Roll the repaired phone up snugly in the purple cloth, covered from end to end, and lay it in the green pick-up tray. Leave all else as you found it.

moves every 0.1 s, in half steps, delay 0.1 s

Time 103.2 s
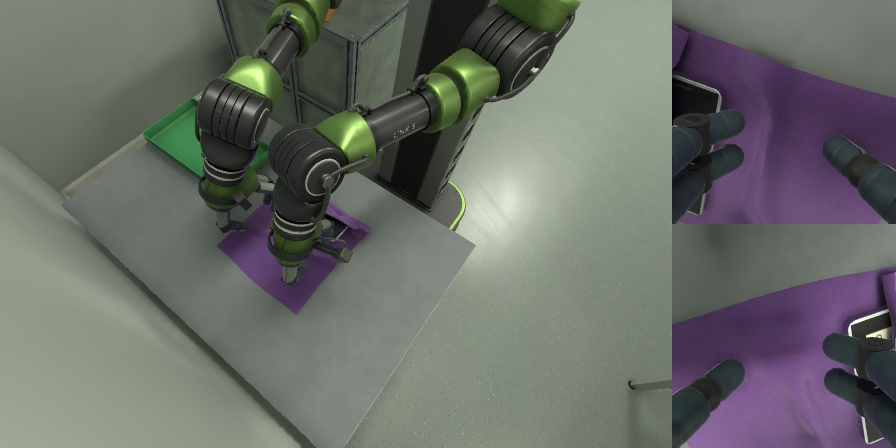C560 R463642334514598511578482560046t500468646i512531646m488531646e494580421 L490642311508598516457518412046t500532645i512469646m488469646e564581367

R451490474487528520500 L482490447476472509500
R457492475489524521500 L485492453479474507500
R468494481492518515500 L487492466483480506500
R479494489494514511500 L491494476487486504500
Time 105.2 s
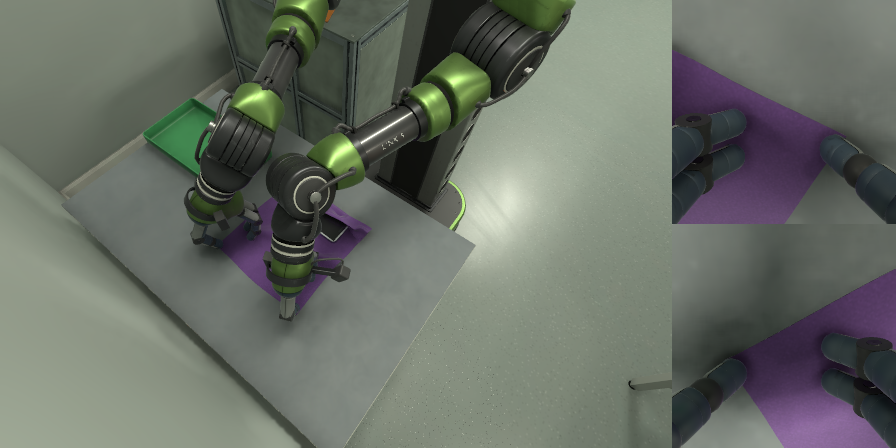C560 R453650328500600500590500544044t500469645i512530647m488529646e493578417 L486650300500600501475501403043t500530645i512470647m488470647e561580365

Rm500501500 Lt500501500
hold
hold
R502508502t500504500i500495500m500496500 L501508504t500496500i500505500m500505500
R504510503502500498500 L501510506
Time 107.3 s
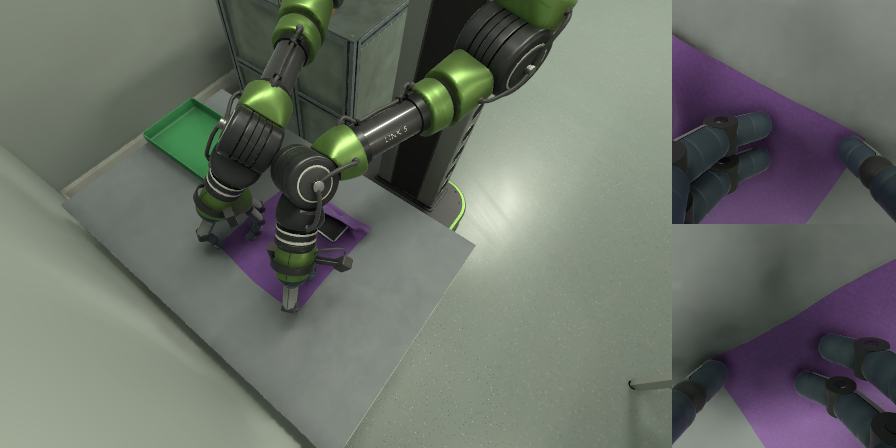C560 R457651329501600500590499544046t500457645i512528646m488512646e495579418 L487650304500600500475500403039t500541645i512485646m488485646e563581367

Rt500514499i500492499m500493497 L502512502t500499500i500504500m500504500
Rt500523497i500486497m500487495 Lt500499500m500499500
Rt500525495i500484496m500486494 Li500504500m500499500
Rt500522495i500485496m500487495 Lt500492499i500505498m500505498
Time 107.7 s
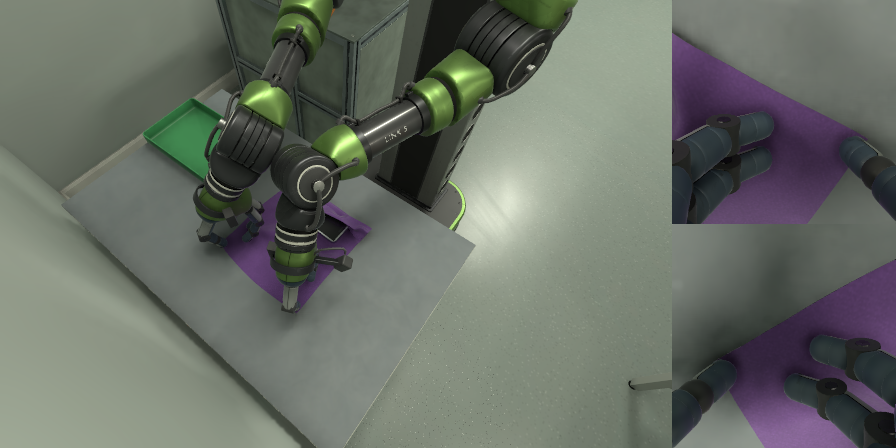C560 R456651329500600500590500544022t500471643i512517644m488502642e495579418 L487650304500600501475501403039t500542645i512485646m488486646e563581367

Rt500517496i500489497m500489497 Lt500483498i500511496m500512496
Rt500512497i500491498m500491498 L502512502502500500500t500476495i500516493m500517493
Rt500509498i500492499m500492499 Lt500477495i500515494
Rt500509498i500494499m500492498 Lt500481496i500511497m500511497
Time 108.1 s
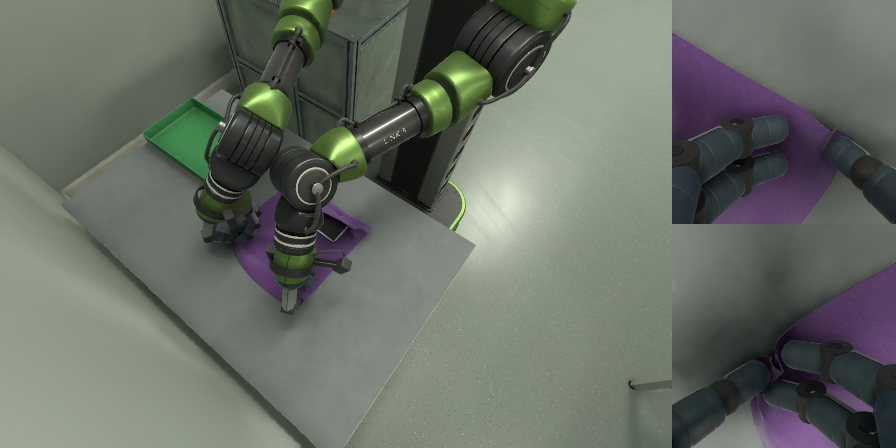C560 R456652329501600500590499544000t500483641i512505641m488494641e495579418 L487651303500600500475500403009t500525642i512499641m488500641e563581367

R502498502500500500500t500510498i500495500m500491498 L502498502500500500500t500487497i500508499m500508499
Rt500511497i500496500m500491497 Lt500491498i500507499m500507499
Ri500496500m500491496 Lt500492499i500507499m500507499
Rt500512495i500496499 Lt500492498i500508498m500508498
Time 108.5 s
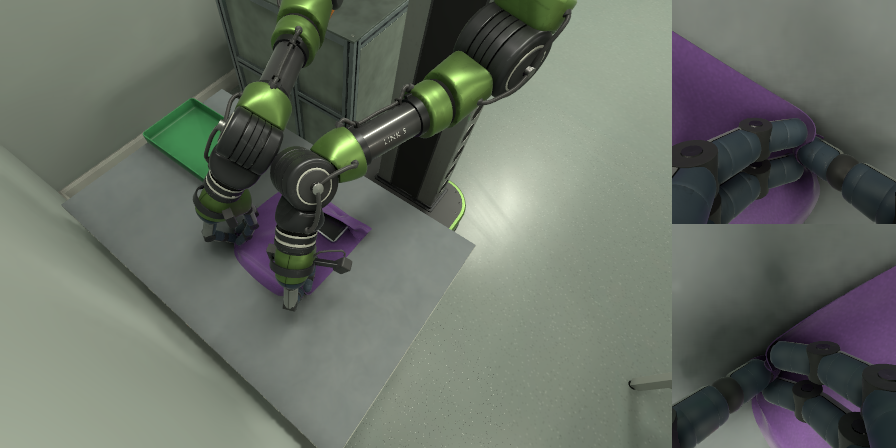C560 R456651329501600500590499544000t500484642i512500641m488494643e495579419 L487651304500600500475500403000t500517641i512504641m488505641e563581367

Rt500513495i500496499 Lt500490497i500508497m500509497
Lt500489496i500509496m500510496
Li500509496
Lt500488496
R503498505 L502494502i500509496
R505488507500496500500 L503486505500504500500t500487495
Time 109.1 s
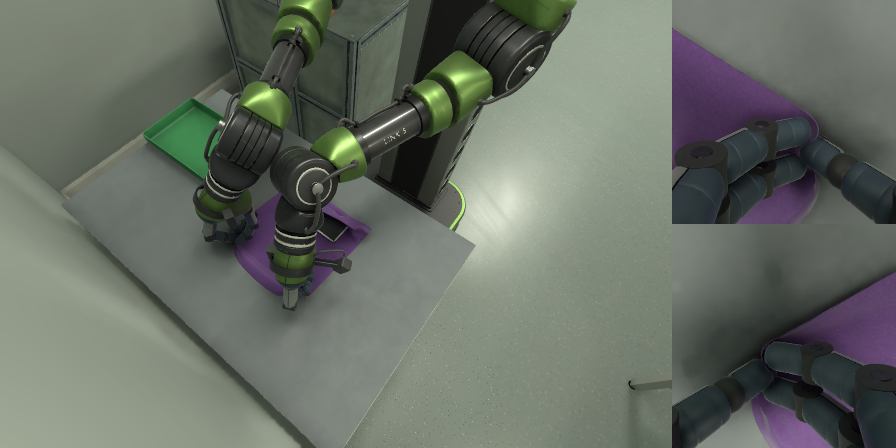C560 R456651329501600500590499544000t500485642i512498641m488494643e495579419 L487651304500600500475500403000t500518643i512506643m488507643e563581367

R508472511500494500500 L508470511500506500500i500509495
R516452517500492500500i500498499 L515452519500508500500t500486495
R526434530500494500500 L525434532500508500500
R539422546 L537422546
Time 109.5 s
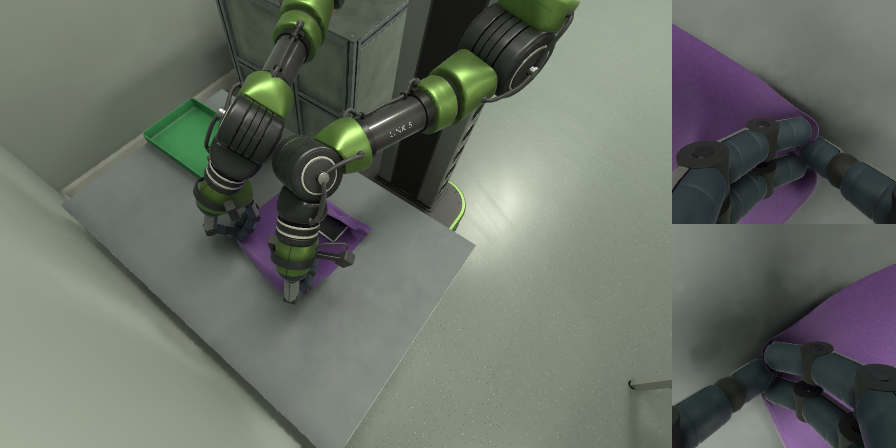C560 R459644332501600500588499547000t500485642i512498641m488494643e496581423 L489644306500600500471500404000t500518643i512506643m488507643e567583370

R551420562500498500500 L553420563
R565430577500498500500 L567430579
R574450588 L575450590
R581472595 L582472597
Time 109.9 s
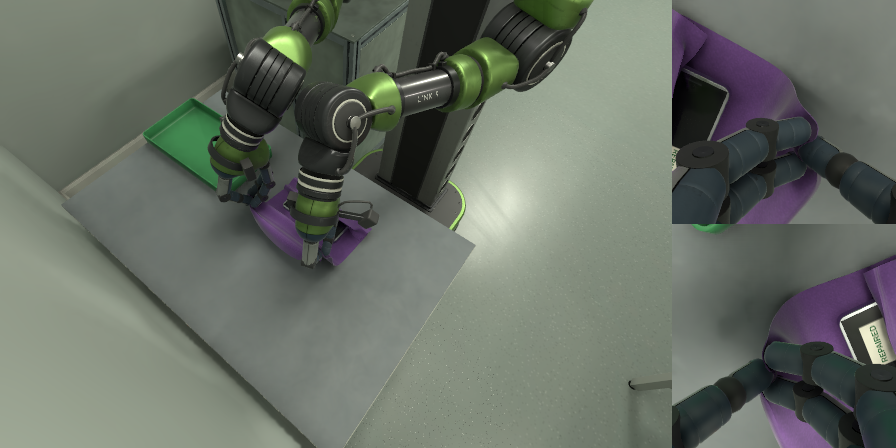C560 R469632344500600500587500548000t500485642i512498641m488494643e501585437 L499631318499600500470500405000t500518643i512506643m488507643e579586379

R582496597 L584496598
R581520595 L582522597
R574542588 L576544588
R563560576 L563562576
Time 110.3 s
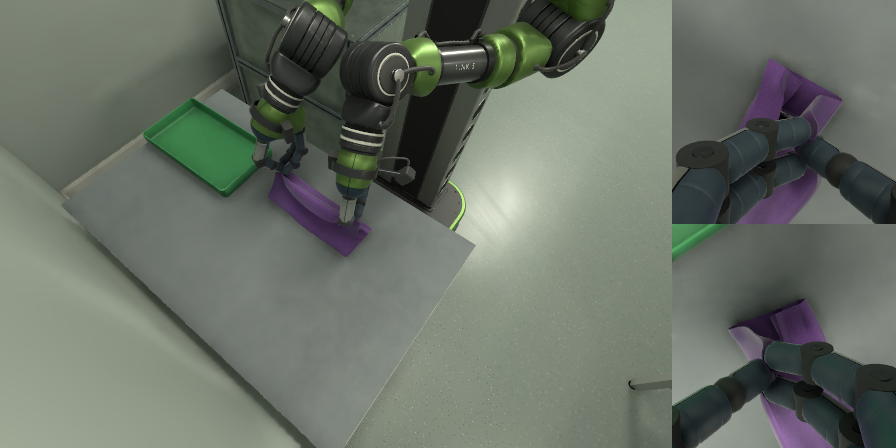C560 R482634360500600500587500548000t500485642i512498641m488494643e505587454 L513633335500600500470500405000t500518643i512506643m488507643e596587388

R550568560 L550570558
R536568544 L536568542
R524558528 L524558528
R514544516 L515544519
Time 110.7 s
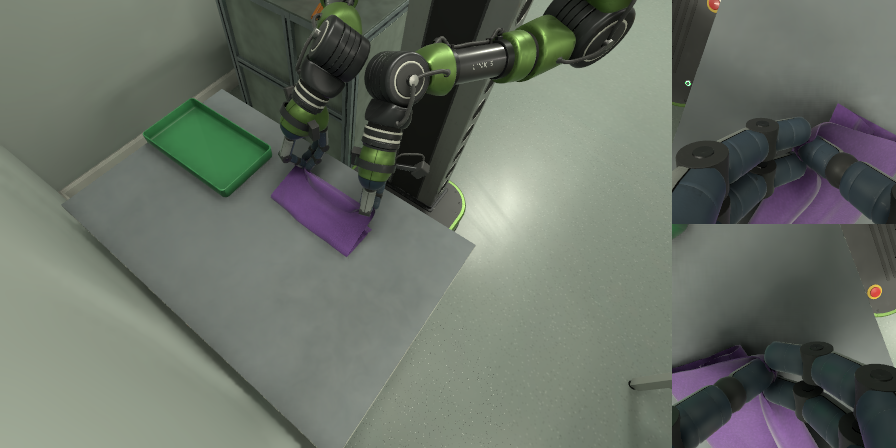C560 R490645369500600500587499548000t500485642i512498641m488494643e505587463 L520645344500600500470500405000t500518643i512506643m488507643e606586392

R509528509 L508528511
hold
hold
hold
